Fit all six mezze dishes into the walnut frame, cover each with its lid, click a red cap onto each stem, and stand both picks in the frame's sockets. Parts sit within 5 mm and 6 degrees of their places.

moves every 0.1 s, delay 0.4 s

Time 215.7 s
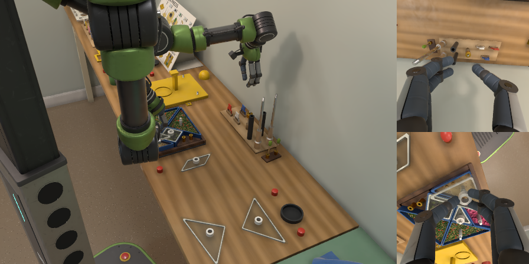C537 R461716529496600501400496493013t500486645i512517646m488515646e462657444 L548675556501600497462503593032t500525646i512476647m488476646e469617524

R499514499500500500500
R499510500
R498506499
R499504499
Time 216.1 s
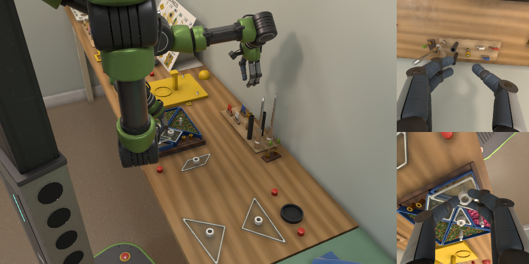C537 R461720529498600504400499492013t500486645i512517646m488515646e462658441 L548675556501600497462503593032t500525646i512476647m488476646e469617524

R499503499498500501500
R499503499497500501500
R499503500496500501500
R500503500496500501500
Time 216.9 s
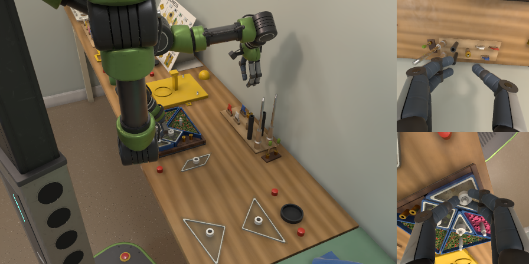C537 R461724529497600500400497492013t500486645i512517646m488515646e462657444 L548675556501600497462503593032t500525646i512476647m488476646e469617524

R499500499500499500500t500503499i500498499m500497499
Rt500499500i500501500m500501500
R499498499t500498500i500502500m500502500
R499490499t500497500i500503500m500503500
R500480497t500496500i500504500m500504500
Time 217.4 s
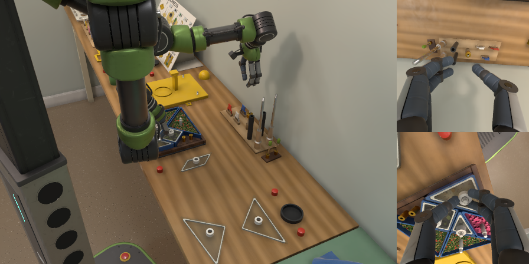C537 R461725529496600499400496493013t500486645i512517646m488515646e462657445 L548675556501600497462503593032t500525646i512476647m488476646e469617524

R504471491500499500500t500491500i500507500m500508500
R510468483500497500500i500504500m500506500
R517475472501493500500
R522485464501491500500
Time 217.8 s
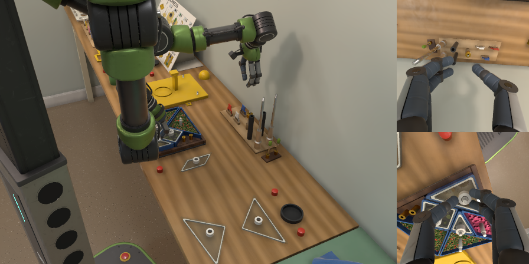C537 R461723529496600499400496492018t500483645i512520646m488518647e462657444 L548675556501600497462503593032t500525646i512476647m488476646e469617524

R521494465500491499500
R517497472500493499500
R509499484
hold
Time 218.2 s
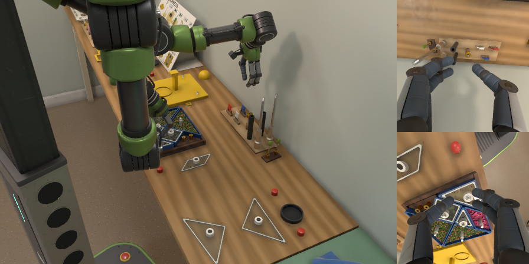C537 R465714523496600499401496487032t500475645i512524646m488524647e464658438 L548675556501600497462503593032t500525646i512476647m488476646e469617524

hold
hold
hold
B500501500
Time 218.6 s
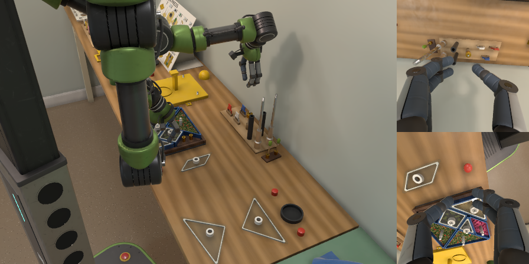C537 R471713514497600499402497479032t500475645i512524646m488524647e466659425 L548675556501600497462503593032t500525646i512476647m488476646e469617524

B502507500
B506519501
B510533501
B514545501
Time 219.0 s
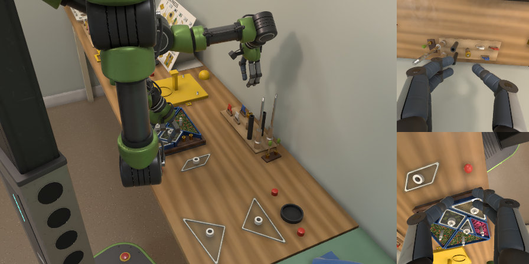C537 R471713514497600499402497479032t500475645i512524646m488524647e466659425 L548675556501600497462503593032t500525646i512476647m488476646e469617524

B516554502
B518559502
B518559502
B517556502
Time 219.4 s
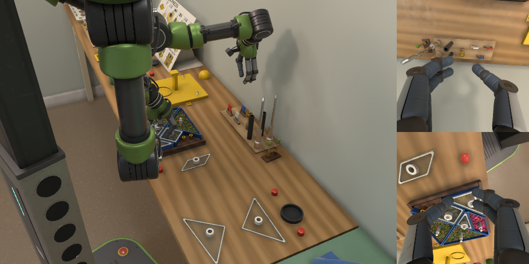C537 R466713525497600500402497479032t500475645i512524646m488524647e460659438 L543675567501600497462503593032t500525646i512476647m488476646e463618536

B515550502
B513541501
B509529501
B504515500
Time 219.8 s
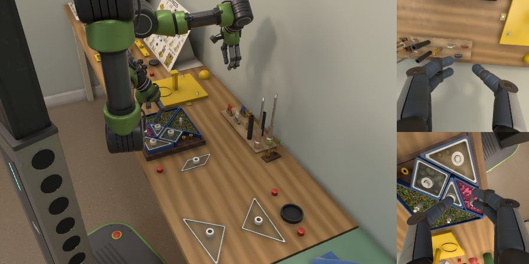C537 R453713550497600499402497478032t500475645i512524646m488524647e450659461 L530675593501600497462504592032t500525646i512476647m488476646e452617559

hold
hold
hold
hold
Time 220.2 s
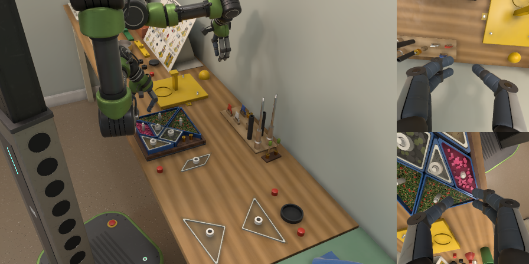C537 R447713563497600499402497478032t500475645i512524646m488524647e444659472 L524675606502600496461504592032t500525646i512476647m488476646e446618571

hold
hold
hold
hold
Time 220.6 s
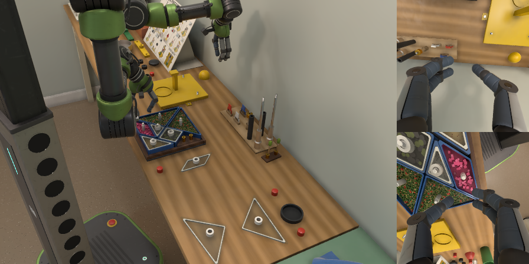C537 R448713561497600500402497478032t500475645i512524646m488524647e444659473 L525675603501600497461503592032t500525646i512476647m488476646e446617571

hold
R511499491500502500500t500496500i500504500m500504500
R523498483500505500500
R539498471500509500500m500503500
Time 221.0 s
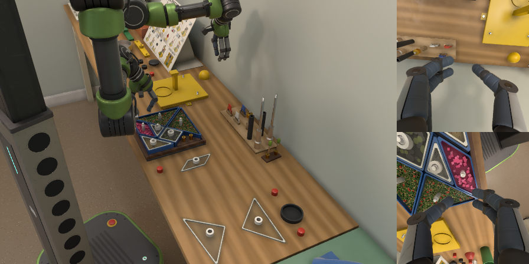C537 R448713562497600499402497478032t500475645i512524646m488524647e444659473 L524675605501600497461504592032t500525646i512476647m488476646e445617572

R550499461500512500500
R556500454500515500500
R558500450500517499500
R558500448500519499500
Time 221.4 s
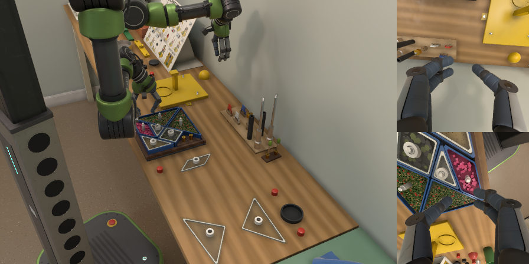C537 R455712557496600499402496483039t500471645i512528647m488528647e444659468 L524675604501600497461503592032t500525646i512476647m488476646e446617572

R558501447500521499500
R557501446499522499500
R555501446499522499500
R554501444499522498500
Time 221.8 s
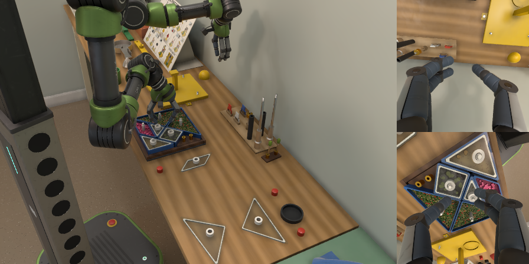C537 R474712541496600500400496502040t500471645i512528647m488528647e440657457 L524675604501600497461503592032t500525646i512476647m488476646e445617572

R553501443499523498500
R552501441499522498500
R551501440499522499500
R549501438499520499500
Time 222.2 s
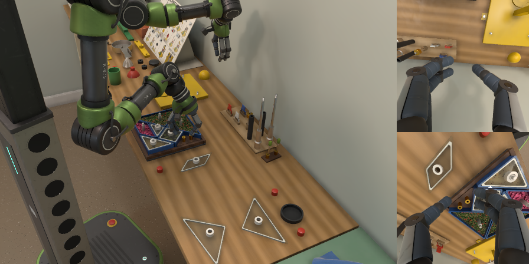C537 R492713525495600501403495525040t500471645i512528647m488528647e433656454 L524675604501600497461503592032t500525646i512476647m488476646e446617572

R548501438499519499500
R547501437499518499500
R545501436499517499500
R544501434499515499500
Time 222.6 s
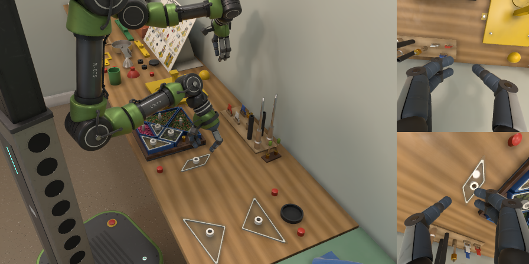C537 R512713502496600503414495551040t500471645i512528647m488528647e426657463 L524675604501600497461503592032t500525646i512476647m488476646e446617572

R543500433498513499500
R541500432498511499500
R540500432498510499500
R537502433499509499500
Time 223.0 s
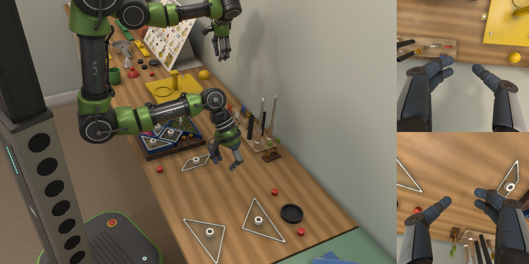C537 R528714480496600504427495568040t500471645i512528647m488528647e432658471 L524675604501600497461503592032t500525646i512476647m488476646e446617572

R534506437499508499500
R525519450
R517532466499503499500
R508538482
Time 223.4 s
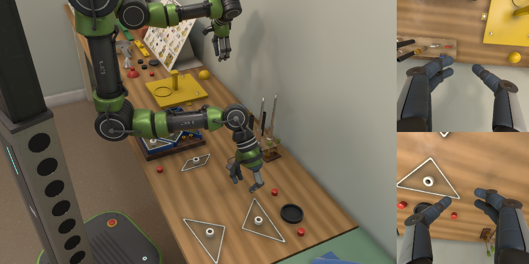C537 R540715460497600504435495575040t500471645i512528647m488528647e442659474 L524675604501600497461503592032t500525646i512476647m488476646e445617572

R503534493
R500522499
hold
hold
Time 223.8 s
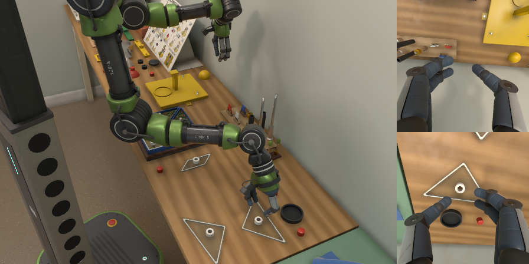C537 R549724443497600504439495579040t500471645i512528647m488528647e455658472 L524675604501600497461503592032t500525646i512476647m488476646e445618572

R499500500
hold
R499500500t500503500i500496500m500495500 L498499499500499500500
R499503500500501500500t500504500i500495500 L496499495500493499500
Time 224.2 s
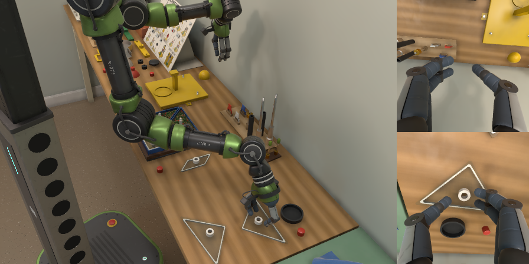C537 R549730443498600503439496579040t500471645i512528647m488528647e456658472 L524675604501600497461503592032t500525646i512476647m488476646e445618572

R498508501m500495500 L496499488500486498500
R498510501t500504500i500495500m500495500 L501500481500477494500
R498509501t500504500i500495500m500495500 L508501475500471489500
R499505500t500504500i500495500m500495500 L516502473499467485500
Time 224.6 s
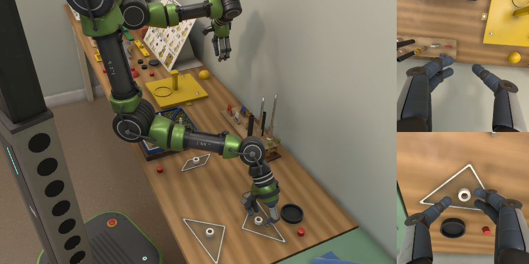C537 R549730443498600503440496580035t500473645i512526646m488525647e456658472 L524675604502600497459503591032t500525646i512476647m488476646e445618572

Rt500504500i500495500m500494500 L521502471497465483500
Rt500504501i500495500m500495500 L521502472495464484500
Ri500495500m500494500 L519502472493464485500
Rt500504501i500501500m500499500 L515502472491463488500
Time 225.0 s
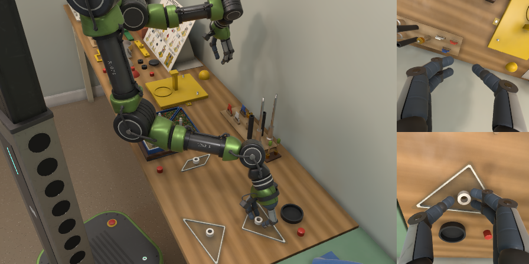C537 R549733443498600503440496580026t500477645i512521646m488520647e456658472 L526676598511599499438508578032t500525646i512476647m488476646e446618570

Rt500505500i500501500 L511501471489463490500
R499500500t500506499m500500499 L508500471488462493500
R499497500t500506499 L506500471488462495500
R498487500t500501499i500498499m500497499 L504499472487462497500
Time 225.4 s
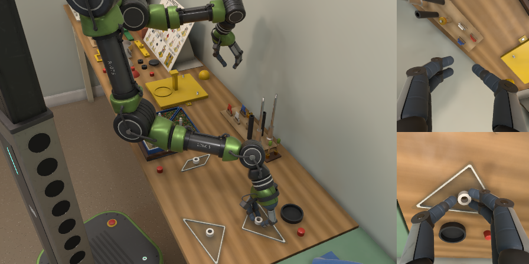C537 R549733443498600503440497580019t500481646i512518647m488516648e457658472 L535677587531595502412527540032t500525646i512476647m488476646e447616566

R498474500t500505498i500494498m500493498 L502499472487462499500
R498457502t500509496i500490496m500489496 L500498471487462501500
R496446506500499500500t500513495i500489497m500488496 L498498471487463503500
R492451519500495500500 L495497470487463505500
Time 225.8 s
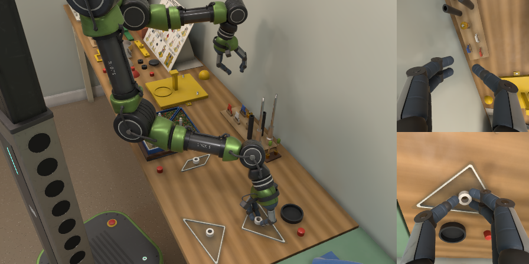C537 R549733443498600503440496580016t500485646i512519647m488517647e456658472 L538677576536593505407536493032t500525646i512476647m488476646e448615565

R486464535500492500500 L492497470488463508500
R479480552500487501500 L487496469489463512500
R474489562500485500500 L484495469490464514500
R470495567500482500500 L484495469492466515500
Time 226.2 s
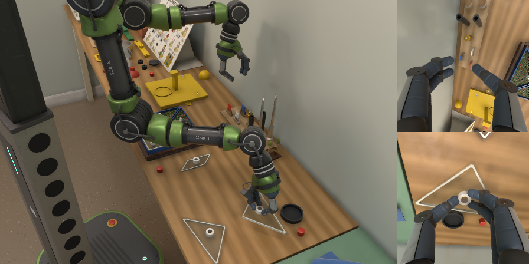C537 R548717445498600503439497579013t500486645i512516646m488515647e453658472 L538677566531595506420530448032t500525646i512476647m488476646e449614563

R467497568500481500500 L485495470494468515500
R466498568501479500500 L490496476496473512500
R465498567501479501500 L496497482498480508500
R464498567501477501500 L499498490499488504500
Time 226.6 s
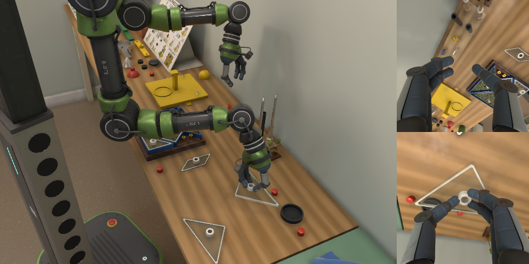C537 R542712462498600502428497570013t500486645i512516646m488515647e446659474 L535676557516599505443514419032t500525646i512476647m488476646e449614562

R462498566501477501500
R460498565501476500500
R459498565501475500500
R457498564501474500500
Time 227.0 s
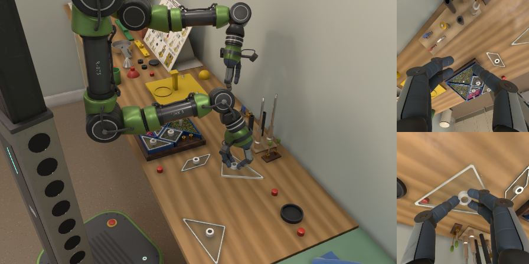C537 R531711485497600501414497550013t500486645i512516647m488515647e434658472 L532675549501600504469504405032t500525646i512476647m488476646e450613560

R456498563501474501500
R455498562501474501500
R454498561501474501500
R452498560501474501500
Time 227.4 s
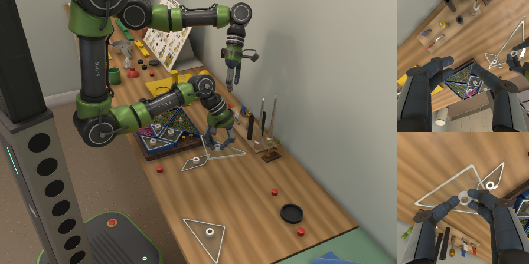C537 R518711507497600499403497524013t500486645i512516647m488515647e430658466 L532675548501600503472503404032t500525646i512476647m488476646e450612559

R451498559501474501500
R449498558501474501500 L498499500
R448498558501475501500
R447499556501476501500
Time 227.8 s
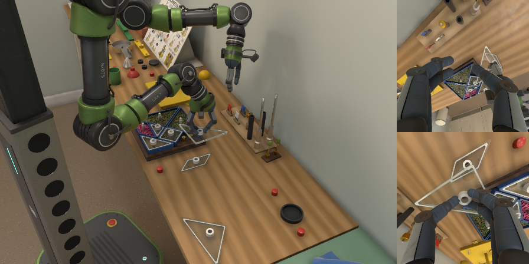C537 R501710531497600498401497489013t500486645i512516647m488515647e434657460 L532675548501600503471503404032t500525646i512476647m488476646e450612559

R446499555501478501500
R447504552501480501500
R450509548501482501500
R460515537501486501500
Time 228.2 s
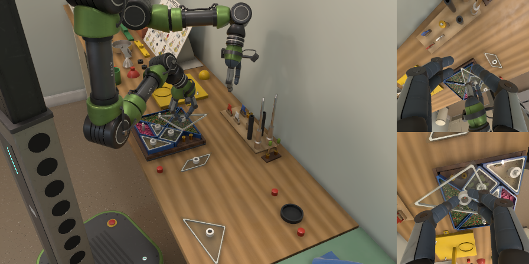C537 R484709550498600497408497460013t500486645i512516647m488515647e440658464 L532675548501600503471503404032t500525646i512476647m488476646e450612559

R472517525501490501500
R484513513
hold
hold
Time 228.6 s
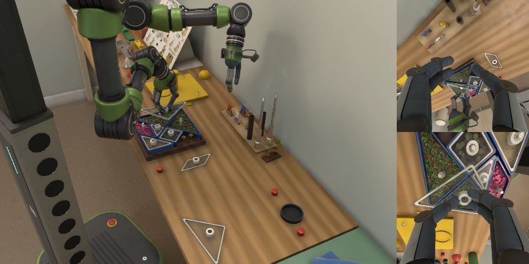C537 R467712567498600497419497441013t500486645i512516647m488515647e444659472 L532675548501600503471503404032t500525646i512476647m488476646e450612559

hold
R499500500
R499500500
hold
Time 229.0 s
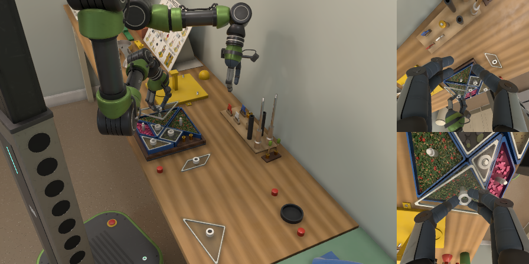C537 R464715570498600497422496438013t500486645i512516647m488515647e444659475 L532675548501600503471503404032t500525646i512476647m488476646e450612559

R499500500
R499500501 L498499501
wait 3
R499500501502496501500
R499501502504493503500
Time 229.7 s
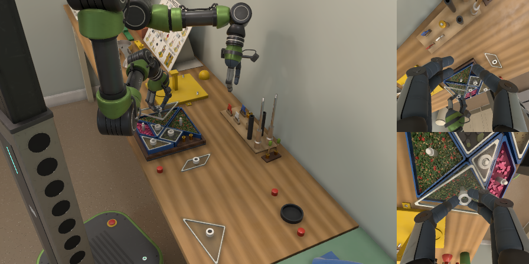C537 R464716570497600497422496438013t500486645i512516647m488515647e444659475 L532675548501600503471503404032t500525646i512476647m488476646e450612559

R500502501504494503500
R499503500 L498499499
R499505500
R499508500
R499512500
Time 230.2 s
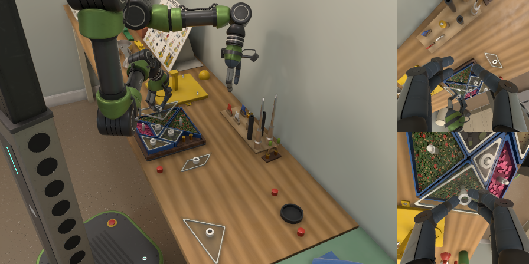C537 R464716571495600500425496434013t500486645i512516647m488515647e444659473 L532675549501600503471503404032t500525646i512476647m488476646e450613559

R499514500
R498512500
R498510500
R499506500
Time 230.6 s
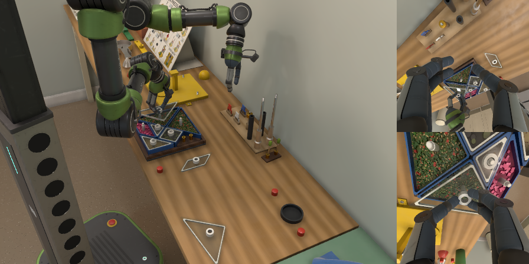C537 R464718571494600501426496433013t500486645i512516647m488515647e444659473 L532675548501600503471503404032t500525646i512476647m488476646e450613559

R499504499
R499502499499500499500
R499502500498500498500
R498502502
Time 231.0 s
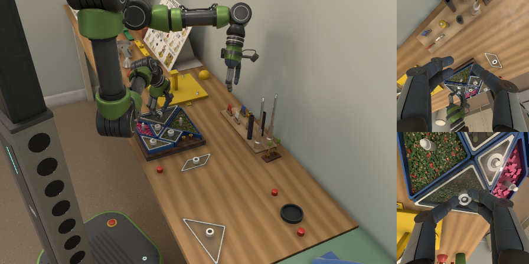C537 R464722571494600501426496433013t500486645i512516647m488515647e444659473 L532675548501600503471503404032t500525646i512476647m488476646e450613559

R497502503498500499500
R498502503
R498502501
hold
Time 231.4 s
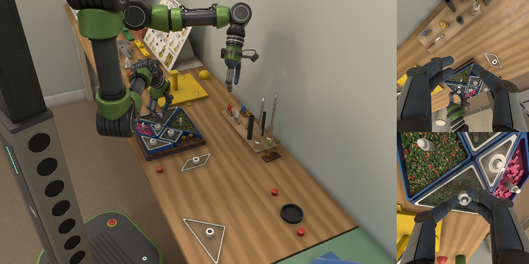C537 R464724571495600500426496433013t500486645i512516647m488515647e444659474 L532675548501600503471503404032t500525646i512476647m488476646e450613559

hold
Rt500508497i500493497m500492497 Lt500504500i500496500m500496500
Rt500503499i500497499m500497499
Rt500499500i500501500m500501500
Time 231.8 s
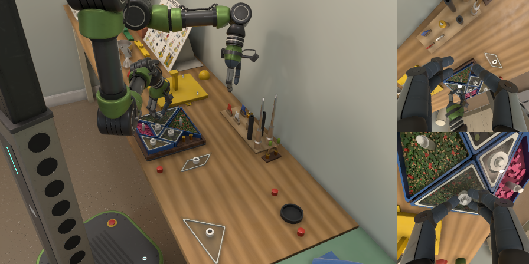C537 R464725571496600498426496433013t500486645i512516647m488515647e444659475 L532675548501600503471503404032t500525646i512476647m488476646e450613559

R499498500t500498500i500502500m500502500
R499487500t500497500i500503500m500503500
R502474497499502500500t500496500i500504500m500504500
R512467489499508500500t500488500i500512500m500512500
R523470478500516500500i500509500m500510500
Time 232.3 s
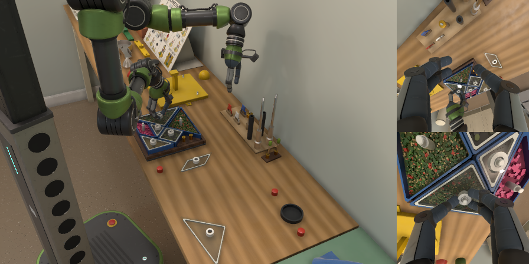C537 R464725571496600498426496433015t500485645i512518647m488516647e444659475 L532675548501600503471503404040t500529646i512472647m488472646e450613559

R537480464500526499500i500506500
R546489454500533499500
R551496446499538500500 L498499500
R550499443499540500500
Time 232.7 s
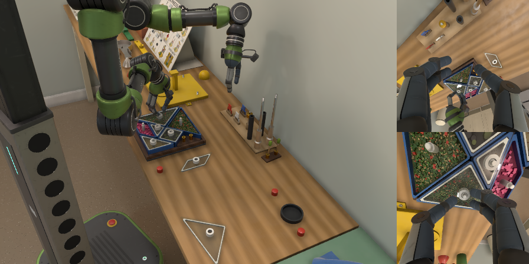C537 R466717569496600498423495437030t500477645i512525647m488523647e444659473 L532675548501600503471503404040t500529646i512472647m488472646e450613559

R548501440499541499500
R545502438499542499500
R541501436499542499500
R538501435499542499500
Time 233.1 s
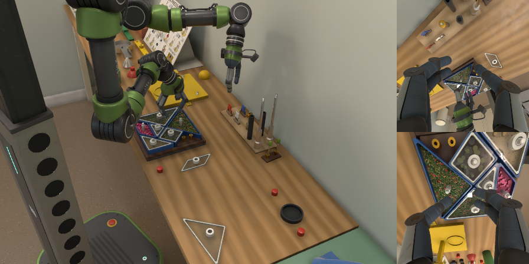C537 R482713554495600500404495471040t500471645i512528647m488528647e441659465 L532675548501600503471503404040t500529646i512472647m488472646e450613559

R534501434498542499500
R531501433498542499500
R527501431498542499500
R523501430499542500500 L497500499
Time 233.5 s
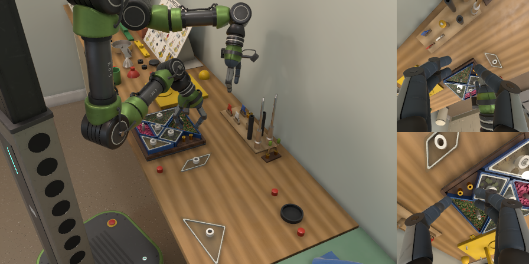C537 R497713532495600503402495520040t500471645i512528647m488528647e435658461 L532675548501600503471503404040t500529646i512472647m488472646e450613559

R519501428499542500500 L491507493
R516501427498542500500 L484516484
R512501426498542500500 L474529473
R508501425498542500500 L467538465
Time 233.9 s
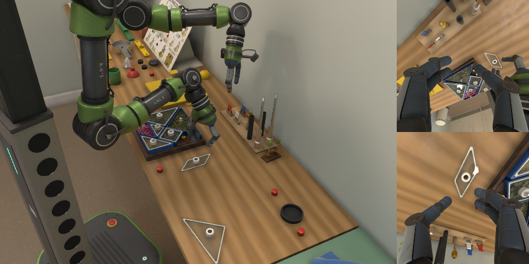C537 R507714512497600504420495559040t500471645i512528647m488528647e431657462 L532675548501600503471503404040t500529646i512472647m488472646e450613559

R504501423498542500500 L461544459
R501501422498542500500 L459546458
R497501422498541500500 L459547457
R494501422498541500500 L459548457
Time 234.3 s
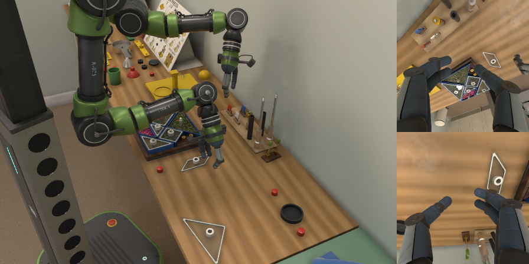C537 R514714484498600505464495593040t500471645i512528647m488528647e427657469 L527682542501600503471503404040t500529646i512472647m488472646e443623555

R491502424498539500500 L460549458
R489507429499536500500 L462550460
R490520445499528501500 L470554468
R492533463499519501500 L479557478
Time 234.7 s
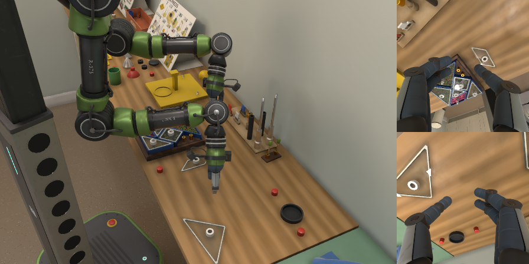C537 R514715458501600505512495599040t500471645i512528647m488528647e430658475 L513698528501600504471504404040t500529646i512472647m488472646e430636549

R495539481 L488551489
R498535492 L494539496
R498522498 L497523499
R498510500
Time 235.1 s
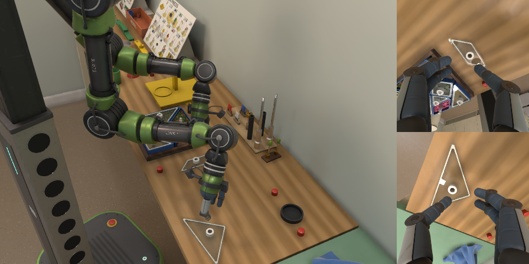C537 R511719435502600505550495586040t500471645i512528647m488528647e438659476 L502716515500600504471504404040t500529646i512472647m488472646e423641545

hold
hold
R499499500
L499499501
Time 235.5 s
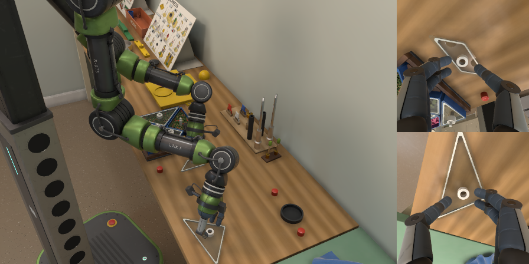C537 R510729432501600504555496584040t500471645i512528647m488528647e440659476 L500729513500600503471503404040t500529646i512472647m488472646e426639544

hold
R500499500 L500499501
R500498500
hold
